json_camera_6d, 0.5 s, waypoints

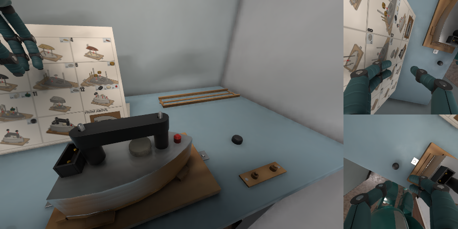R -206 80 86, 0 85 53, 65 -40 65, 36, tips 0 -27 145, 12 26 147, -12 26 147. L -291 -98 223, -1 85 53, 49 47 -74, 40, tips 0 30 146, 12 -27 146, -12 -28 147. Base. Head -8 32. Camera 226, 0 -85 -53
{"right": {"position": [-0.206, 0.080, 0.086], "rotation": [-0.762, -0.343, 0.550, 0.648, -0.399, 0.649], "gripper": 0.036, "thumb": [0.000, -0.027, 0.145], "index": [0.012, 0.026, 0.147], "middle": [-0.012, 0.026, 0.147]}, "left": {"position": [-0.291, -0.098, 0.223], "rotation": [0.874, -0.254, 0.414, 0.485, 0.467, -0.739], "gripper": 0.040, "thumb": [0.000, 0.030, 0.146], "index": [0.012, -0.027, 0.146], "middle": [-0.012, -0.028, 0.147]}, "base": [0.000, 0.000, 0.000], "head": [-0.140, 0.558]}

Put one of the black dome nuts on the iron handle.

{"right": {"position": [-0.223, 0.129, 0.102], "rotation": [-0.893, -0.242, 0.380, 0.450, -0.465, 0.762], "gripper": 0.035, "thumb": [0.000, -0.027, 0.145], "index": [0.012, 0.025, 0.147], "middle": [-0.012, 0.026, 0.147]}, "left": {"position": [-0.291, -0.098, 0.223], "rotation": [0.874, -0.255, 0.413, 0.485, 0.467, -0.739], "gripper": 0.041, "thumb": [0.000, 0.030, 0.145], "index": [0.012, -0.028, 0.146], "middle": [-0.012, -0.028, 0.147]}, "base": [0.000, 0.000, 0.000], "head": [-0.141, 0.556]}
